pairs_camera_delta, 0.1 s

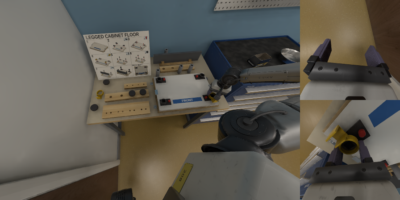R 422 -41 668, 0 47 88, -92 -35 19, 45. L -161 858 764, -3 87 49, -92 -21 33, 94. Base. Head -51 62. Camera 1470, 0 -47 -88

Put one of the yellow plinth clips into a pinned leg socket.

R: position x=+0 y=+4 z=+8 rotation rx=+0.0 ry=+0.3 rz=+0.4 grip=-10 | L: position x=-1 y=+1 z=+0 | base forward=+0 left=+0 turn_left=+0.0 | head pan=+0.1 tilt=+0.0
